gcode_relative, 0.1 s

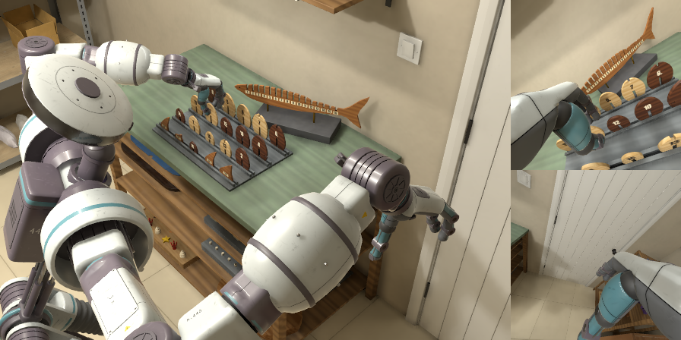R 616 -560 516, 0 0 -100, 100 0 0, 119, tips 21 -14 152, 30 130 154, 6 130 155. L 610 549 140, 7 3 -100, -91 -40 -8, 32, tips 21 -32 153, 30 -84 155, 6 -84 154. Base. Camera 57 -1144 1360, 29 70 -65, 91 -41 -3

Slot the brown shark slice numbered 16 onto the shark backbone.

T2 G91 G1 X-18.6 Y-12.5 Z-6.0 A0.1 B-0.1 C-1.4 S31.9
